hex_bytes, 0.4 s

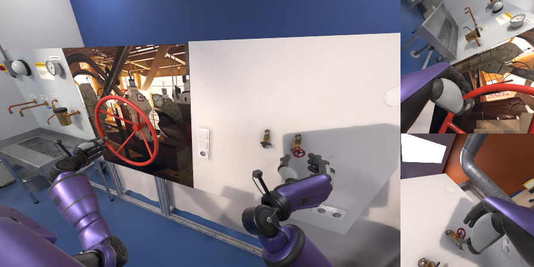R 419 390 504, 36 0 93, 91 -21 -35, 61, tips 27 38 218, 37 125 219, 7 125 219, -22 126 213, -48 130 192. L -661 504 881, 48 -5 88, 81 -35 -46, 14, tips 27 -63 217, 37 -102 219, 7 -103 219, -22 -100 213, -48 -102 191. Camera 1558, 0 47 89, 100 1 0

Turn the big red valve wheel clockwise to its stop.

7FE7F57FD7F3807785B448008568088027B78008007C17FF8007C080180078A7F389380C8018007F189AFFC800800800800800800800800800800800800800800800
